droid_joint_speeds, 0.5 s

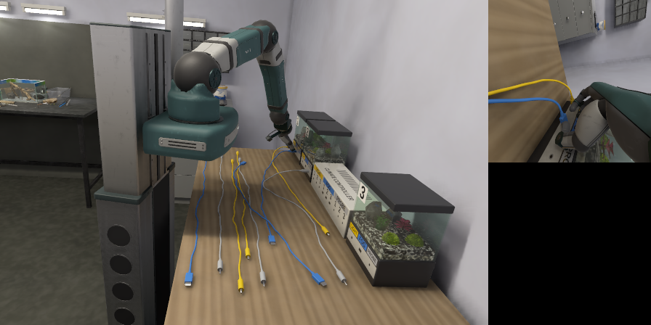R joints -67 66 84 -18 -51, 341 631 44, 57 14 -81, -27 96 -2, 14, tips 18 26 107, 18 68 108, 7 44 71. Torso joints 721. Base. Camera 278 -789 491, -10 93 -35, 99 14 8

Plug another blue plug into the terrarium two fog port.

[-0.05, -0.27, 0.41, -0.19, 0.59, 0.87, 0.000, 0.000, 0.000, -0.001, -0.002, 0.001, 0.000, 0.000, 0.000, 0.000, 0.000, 0.000, 0.000]
